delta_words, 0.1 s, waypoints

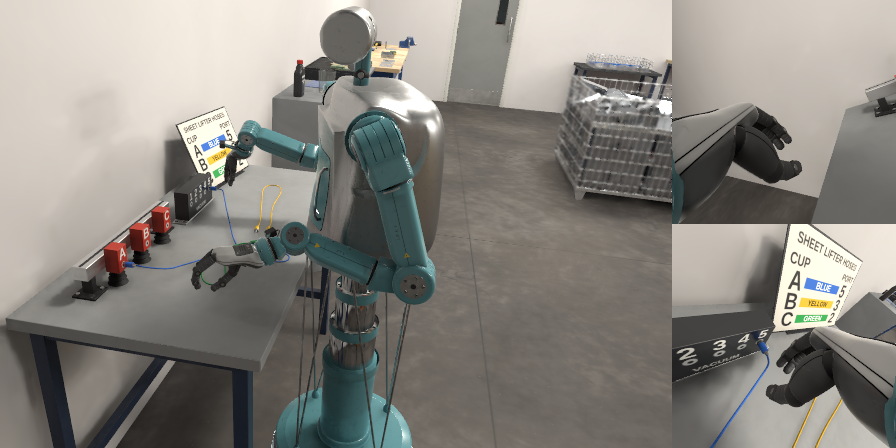R -339 684 1812, -16 98 -14, -35 8 93, 30, tips 15 24 124, 21 70 125, 4 69 125. L -250 641 1036, -57 82 -5, 72 53 46, 30, tips 15 -24 124, 21 -69 126, 4 -69 125. Base. Camera 1615, 3 42 91, 100 -6 0

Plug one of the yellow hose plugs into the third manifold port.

R right 77 down 19 near 84 tipaway 22 ccw 38 tipleft 13t500499500i499501500m500500500 L up 1 tipaway 0 close 1t500500500i500500500m500500500 B500500501
